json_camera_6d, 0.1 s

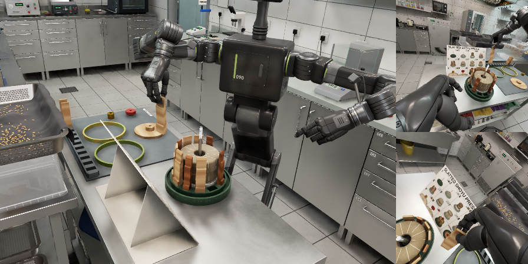R -125 -112 1109, 7 85 52, -55 46 -70, 3, tips 15 39 124, 23 58 125, 5 57 126, -10 42 56, -22 42 51. L 344 0 1040, -43 35 83, 83 -22 52, 43, tips 15 -7 124, 15 -86 125, 6 -44 74, -10 -40 66, -22 -39 59. Base. Camera 741, 5 -89 -45
{"right": {"position": [-0.125, -0.112, 1.109], "rotation": [0.835, 0.235, -0.497, -0.546, 0.463, -0.698], "gripper": 0.003, "thumb": [0.015, 0.039, 0.124], "index": [0.023, 0.058, 0.125], "middle": [0.005, 0.057, 0.126], "ring": [-0.010, 0.042, 0.056], "little": [-0.022, 0.042, 0.051]}, "left": {"position": [0.344, 0.000, 1.040], "rotation": [-0.360, -0.912, 0.196, 0.828, -0.216, 0.517], "gripper": 0.043, "thumb": [0.015, -0.007, 0.124], "index": [0.015, -0.086, 0.125], "middle": [0.006, -0.044, 0.074], "ring": [-0.010, -0.040, 0.066], "little": [-0.022, -0.039, 0.059]}, "base": [0.000, 0.000, 0.000]}

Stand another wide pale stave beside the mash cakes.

{"right": {"position": [-0.069, -0.092, 1.074], "rotation": [0.949, 0.141, -0.283, -0.313, 0.537, -0.783], "gripper": 0.000, "thumb": [0.017, 0.060, 0.116], "index": [0.022, 0.047, 0.121], "middle": [0.005, 0.045, 0.120], "ring": [-0.011, 0.042, 0.056], "little": [-0.022, 0.042, 0.050]}, "left": {"position": [0.344, 0.000, 1.040], "rotation": [-0.360, -0.912, 0.197, 0.828, -0.216, 0.517], "gripper": 0.043, "thumb": [0.015, -0.007, 0.124], "index": [0.015, -0.086, 0.125], "middle": [0.006, -0.044, 0.074], "ring": [-0.010, -0.040, 0.066], "little": [-0.021, -0.039, 0.059]}, "base": [0.000, 0.000, 0.000]}
